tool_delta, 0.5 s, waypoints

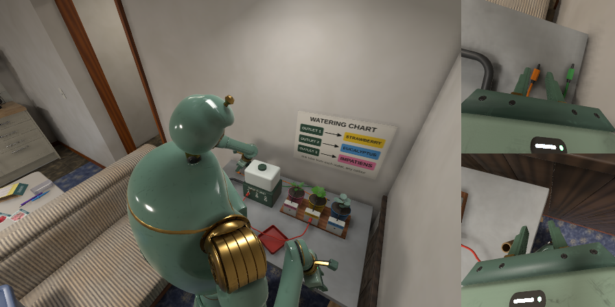R 253 839 339, 50 87 -5, -10 0 -100, 41. L -29 910 1094, -43 87 26, 53 1 85, 31. Base. Camera 954, -5 58 81, 100 9 0

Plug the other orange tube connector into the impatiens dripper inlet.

R500500500 L487499524499500500500 B500500500
